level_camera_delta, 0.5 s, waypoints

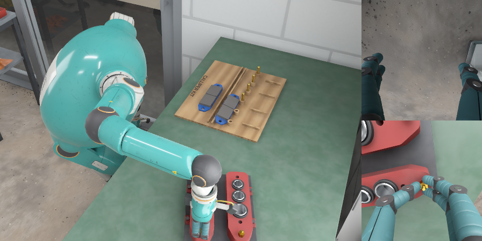R 53 893 548, 0 100 0, -21 0 -98, 1, tips 0 -10 145, 12 9 147, -12 8 147. L -261 1594 1588, 0 100 0, 10 0 -100, 126, tips 0 75 145, 12 -74 147, -12 -74 147. Base. Camera 1812, 0 68 73, 100 0 0

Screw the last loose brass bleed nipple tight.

R502500497500627499499t500512494i500491496m500491496 L499500500499500500500 B500500500
